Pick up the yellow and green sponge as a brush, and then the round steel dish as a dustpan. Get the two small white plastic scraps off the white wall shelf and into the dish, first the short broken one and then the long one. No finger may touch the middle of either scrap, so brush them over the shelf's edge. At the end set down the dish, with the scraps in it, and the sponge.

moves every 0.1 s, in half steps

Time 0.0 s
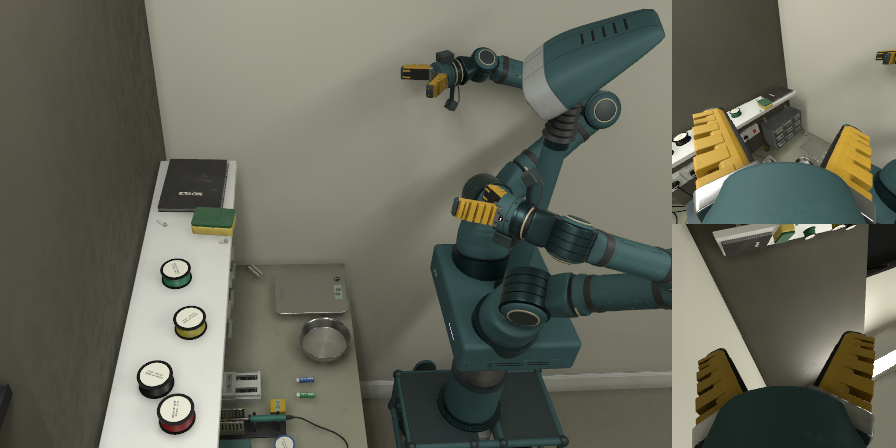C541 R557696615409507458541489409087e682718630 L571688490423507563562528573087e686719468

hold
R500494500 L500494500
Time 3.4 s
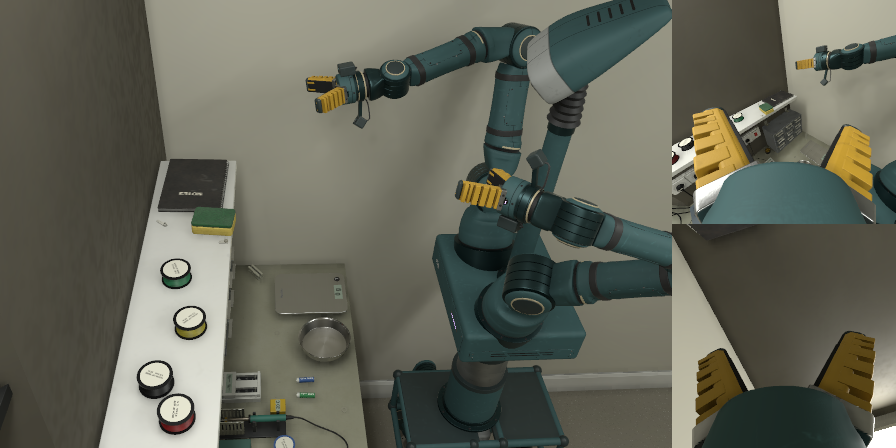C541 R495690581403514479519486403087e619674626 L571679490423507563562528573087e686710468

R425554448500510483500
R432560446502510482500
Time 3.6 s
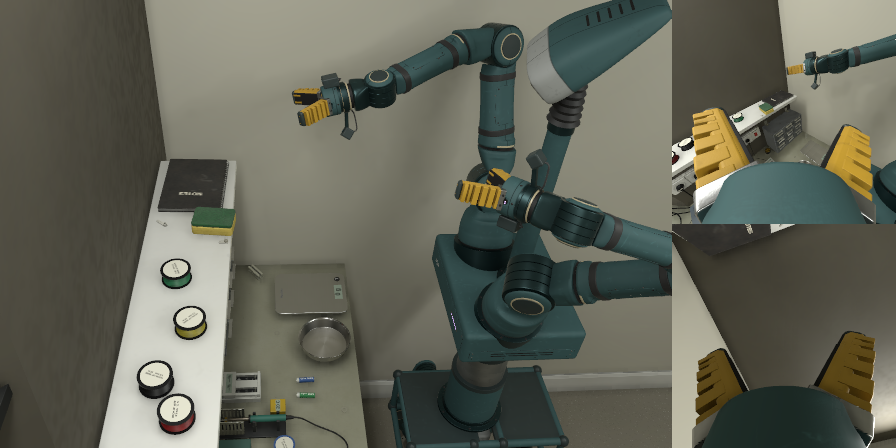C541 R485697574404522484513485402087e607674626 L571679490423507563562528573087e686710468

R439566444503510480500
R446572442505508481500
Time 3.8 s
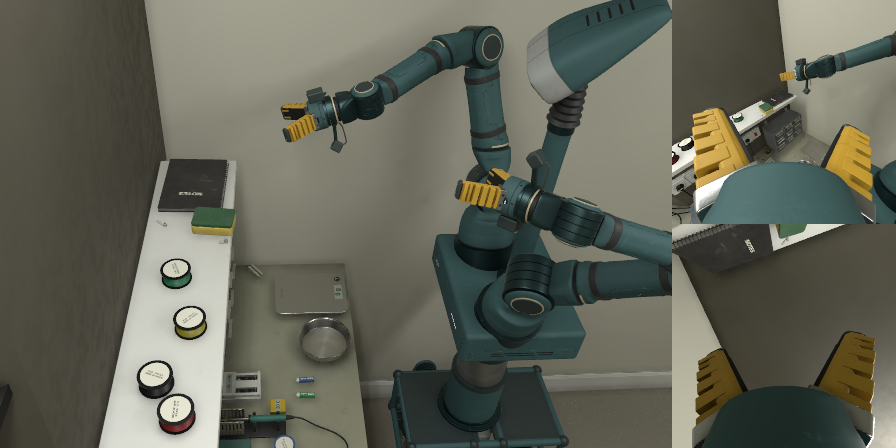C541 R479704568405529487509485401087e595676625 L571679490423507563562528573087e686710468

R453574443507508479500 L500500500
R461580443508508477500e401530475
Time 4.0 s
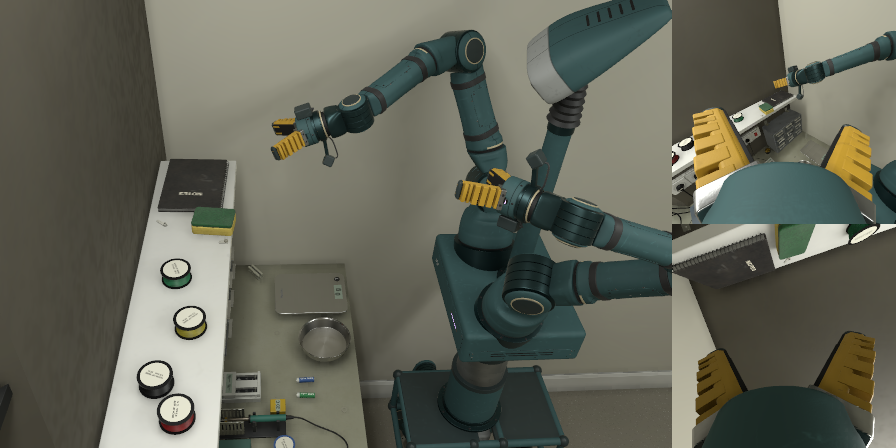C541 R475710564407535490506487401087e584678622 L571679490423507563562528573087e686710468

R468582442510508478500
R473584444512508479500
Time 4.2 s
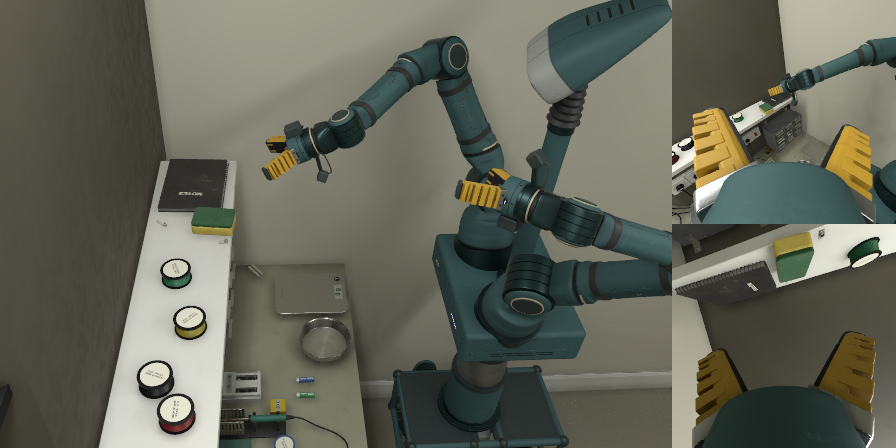C541 R471721556411545495501491400087e574682619 L571679490423507563562528573087e686710468

R482578445511508481500
R487570453509506482500
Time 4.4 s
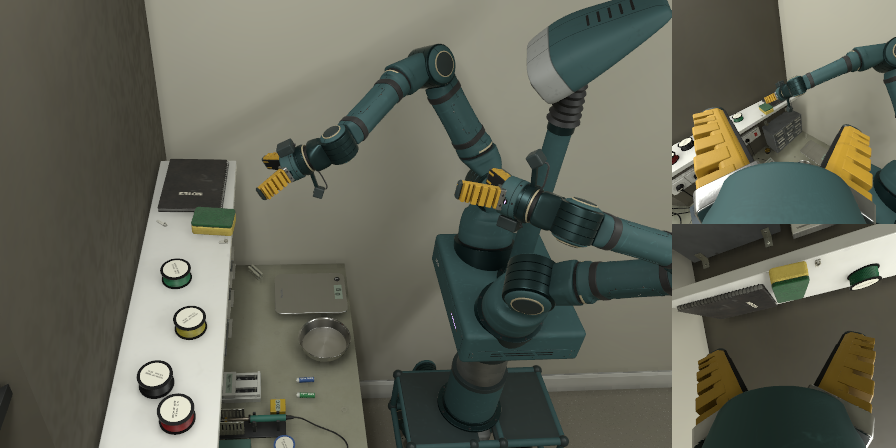C541 R469729551414551500498495400087e566685615 L571679490423507563562528573087e686710468

R492556463507504486500
R497542473506502489500
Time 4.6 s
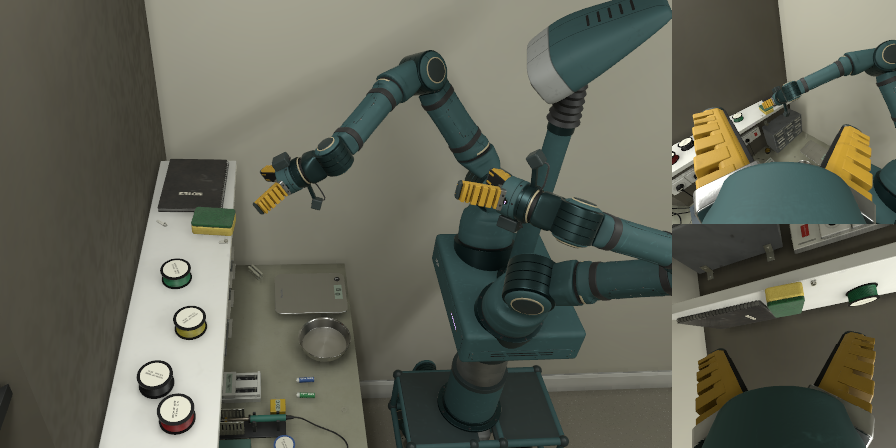C541 R468734548416555502497498400087e561688611 L571679490423507563562528573087e686710468

R500526483505502493500
R501514492
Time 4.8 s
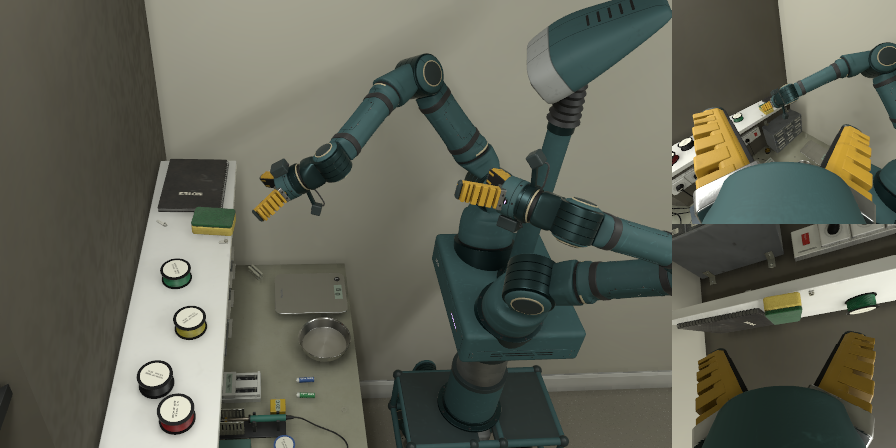C541 R468737546418557503496499400087e559689609 L571679490423507563562528573087e686710468

hold
hold
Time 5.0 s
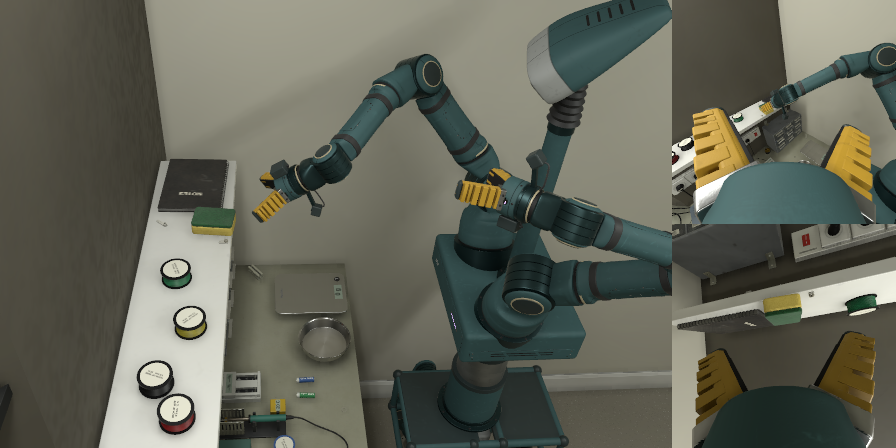C541 R468738545418557503496500400087e559690609 L571679490423507563562528573087e686710468

R500498500
R498500499
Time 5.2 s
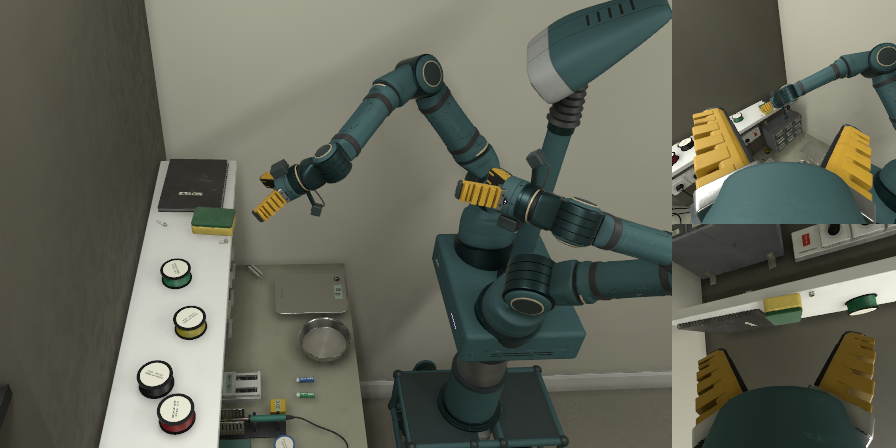C541 R468737546418557503496500400087e559690609 L571679490423507563562528573087e686710468

R490506499
R480514501
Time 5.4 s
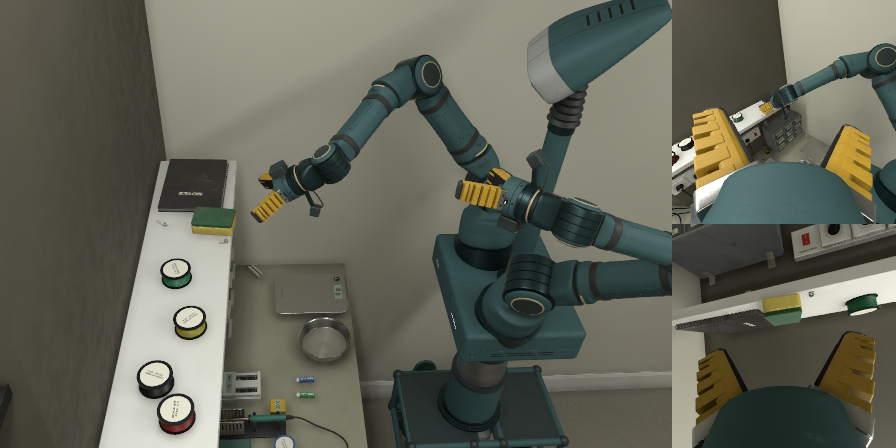C541 R467738545418557503496500400087e558690608 L571679490423507563562528573087e686710468

R463526504
R449538505
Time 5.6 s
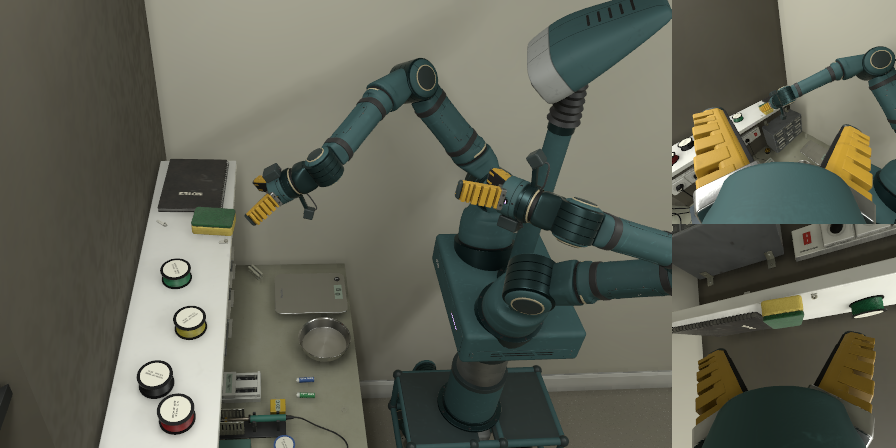C541 R463741546418557504496500400087e556692608 L571679490423507563562528573087e686710468

R441544504
R437546503
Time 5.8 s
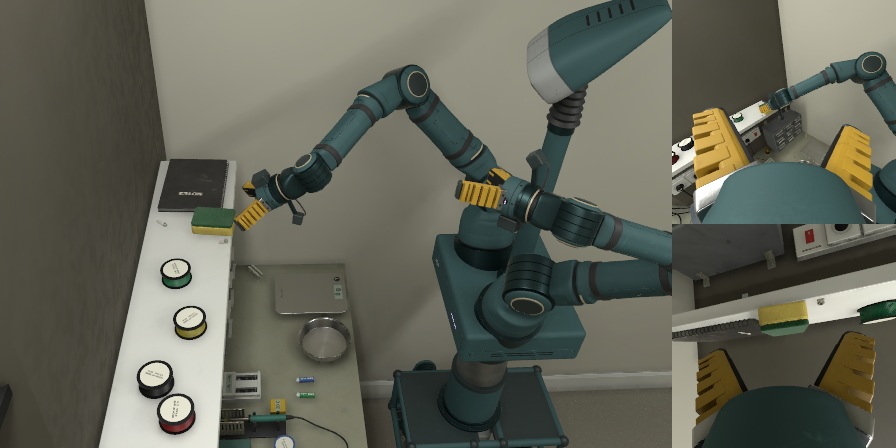C541 R456746546418557504495500400087e551696606 L571679490423507563562528573087e686710468

R444540503
R454532503
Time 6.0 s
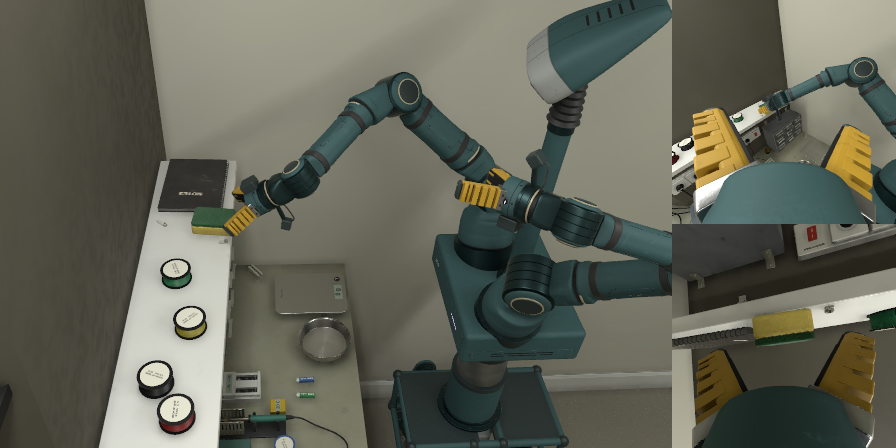C541 R450751547418557504495500400087e547700605 L571679490423507563562528573087e686710468

R466524500
R477516500
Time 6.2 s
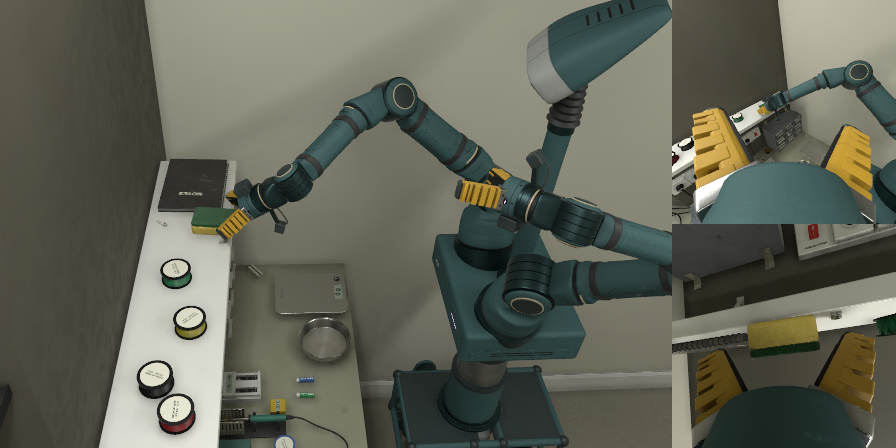C541 R447753547418557503496500400087e544703603 L571679490423507563562528573087e686710468

R487508502
hold
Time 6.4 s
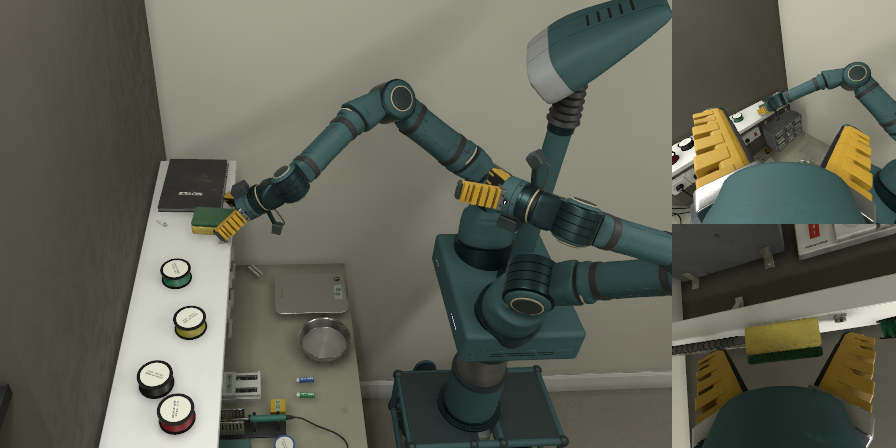C541 R446753547418557503496500400087e543704603 L571679490423507563562528573087e686710468

R500500500
R500500500500498500460
R500500500500498500460
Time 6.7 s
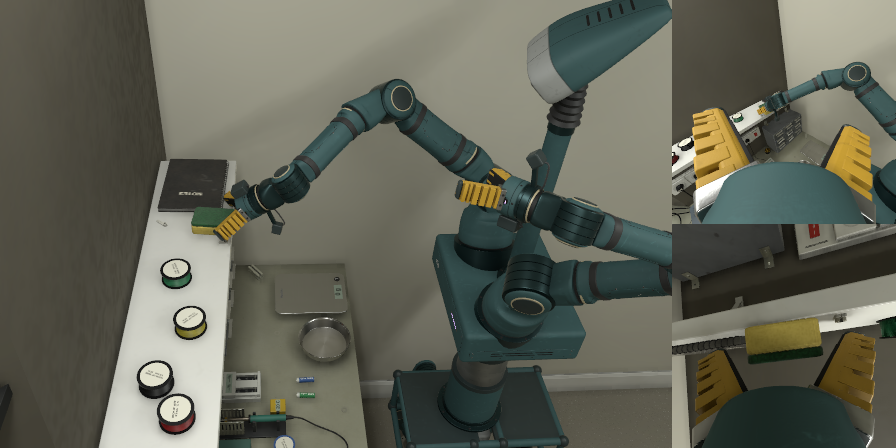C541 R446753547418557503496500400087e543704603 L571679490423507563562528573087e686710468

R500500500500500500460
R501500498500500500461
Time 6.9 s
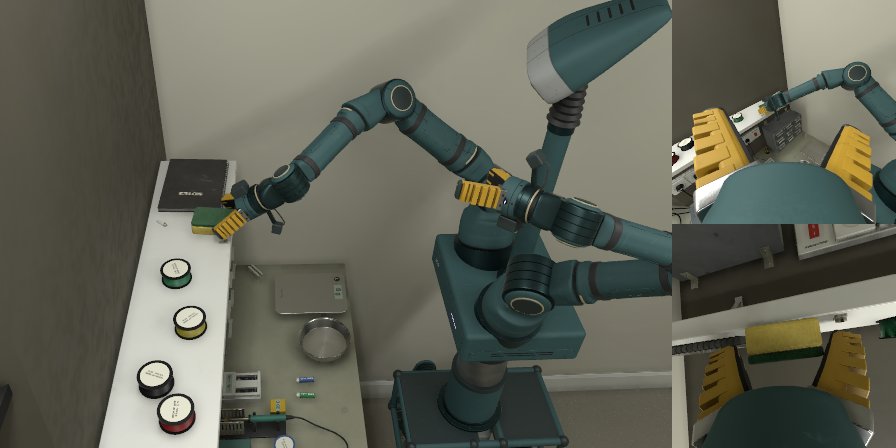C541 R446753547418557503496500400077e544704603 L571679490423507563562528573087e686710468

hold
R500502500
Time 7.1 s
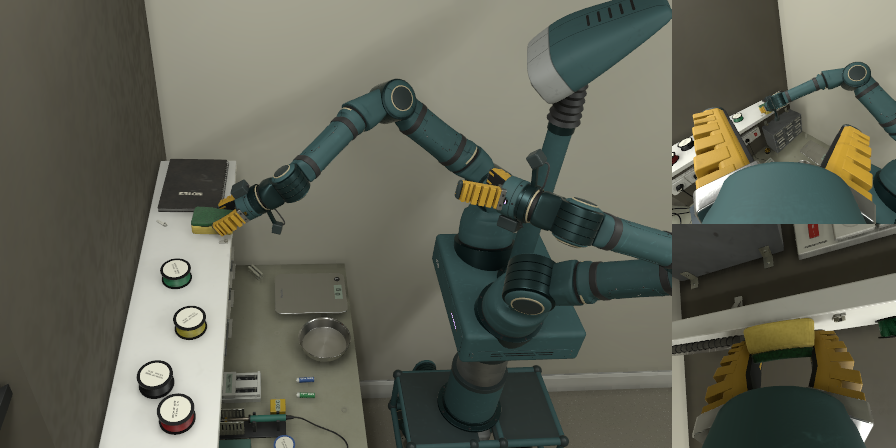C541 R446753547418557503496500400050e544704603 L571679490423507563562528573087e686710468

hold
hold
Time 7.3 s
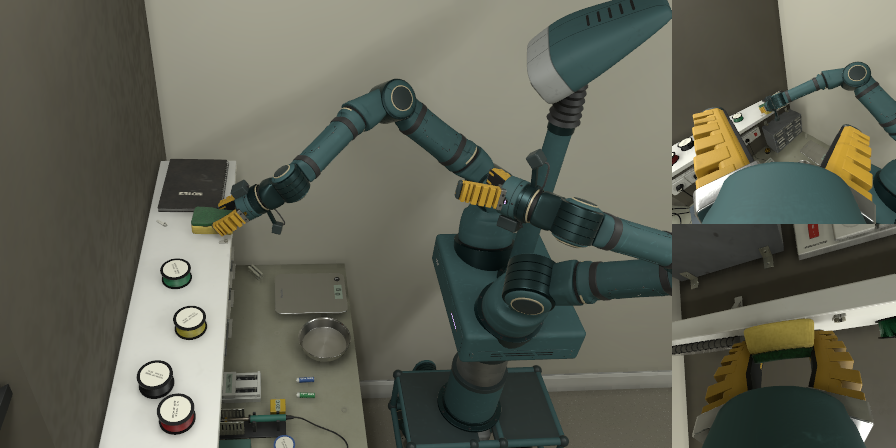C541 R446753547418557503496500400049e544704603 L571679490423507563562528573087e686710468

hold
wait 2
R500490500 L491506501499498497500
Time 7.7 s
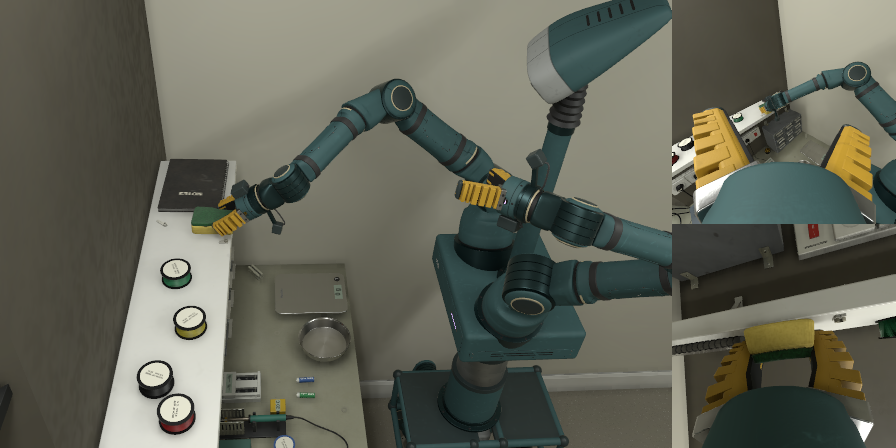C541 R446753547418557503496500400049e544704603 L571679490423507563562528573087e686710468

R501478498 L480512503498494493500
R501460498 L466522507498490489500
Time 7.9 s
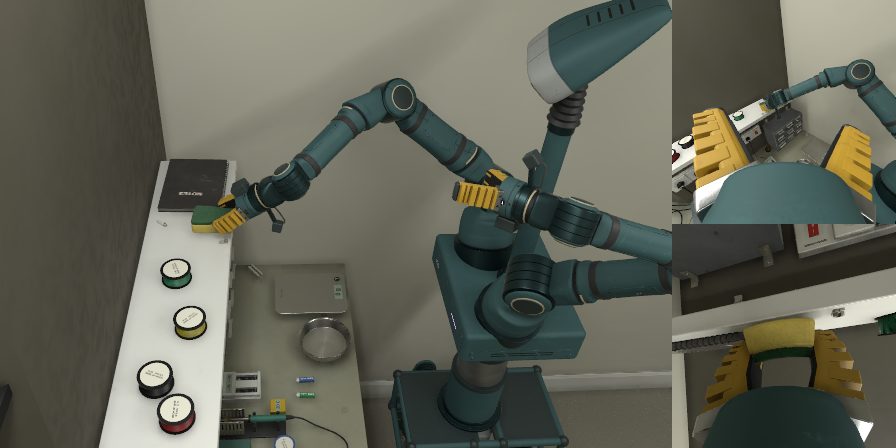C541 R446751547418557503497500400049e544703603 L569680490422509562562527574087e685708469

R503448497 L452530508498486487500
R507442498 L437542509496482482500
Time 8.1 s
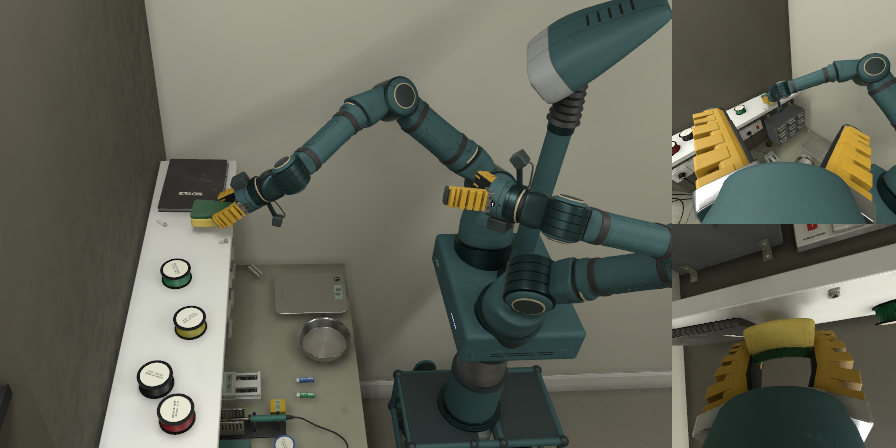C541 R446746546418557503496500400049e545702603 L564683491420513558559524577087e683705471

R511444498 L424554511495478479496
R511458500 L419564511495476477500
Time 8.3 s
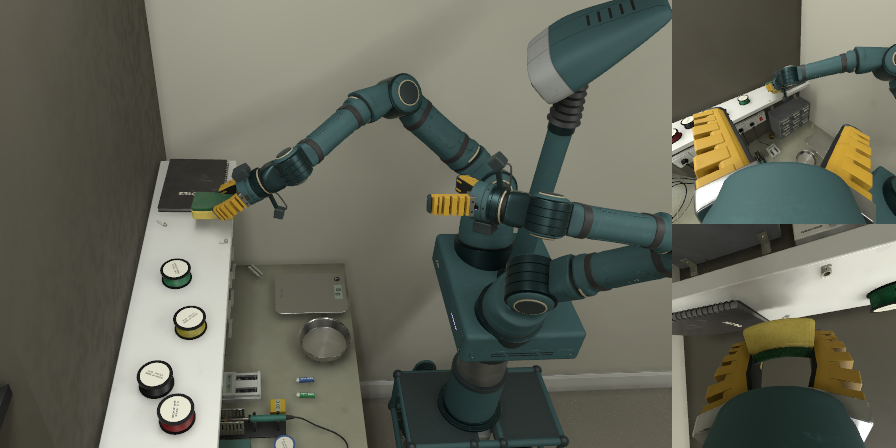C541 R447740546418557503497500400049e547700603 L556689492417521551555521581087e679699475

R509470499 L418572511494476476495
R504486499506496500500 L422578510493478478500
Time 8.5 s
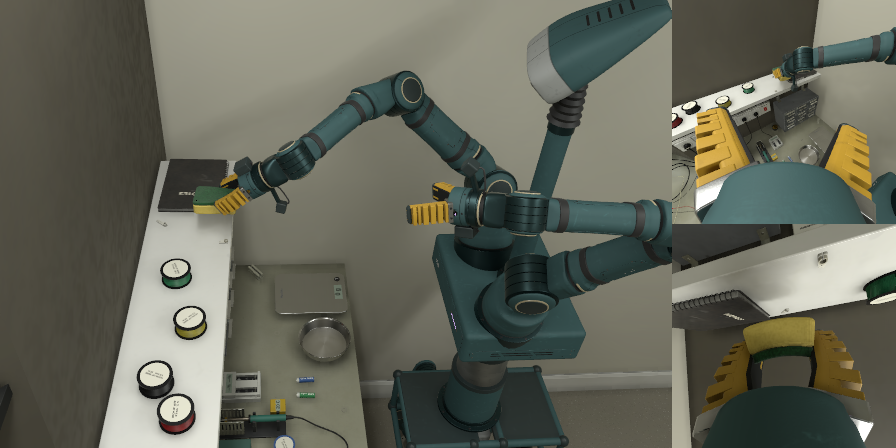C541 R448737546418557503497500400049e548699604 L550695493415527545551519584085e673692478

R502496501515490499500 L425582509494478481500
R500502500528482499500 L429586508493480483500
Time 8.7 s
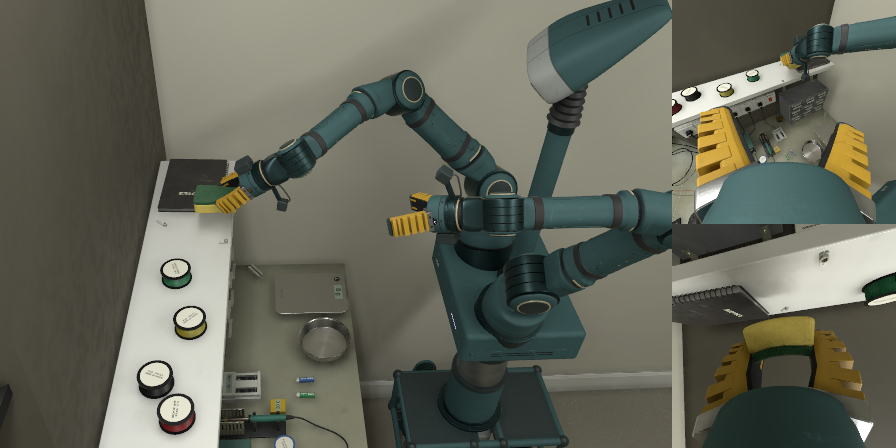C541 R449736546418557503500505400049e548698604 L539705494414537536544517588082e666686480

R500500500540472500500 L433590508493482483496
R500500500552464497500 L439592510495482485500
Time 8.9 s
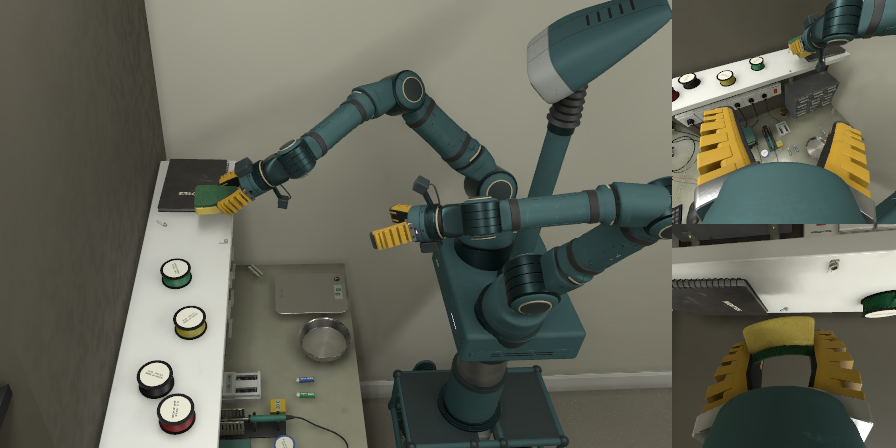C541 R449736546418557503506515401049e549698604 L534712495414541531541517590079e658682481

R500500500558460498500 L442594509497482486500
R500500500561458496500 L445598510496484488500
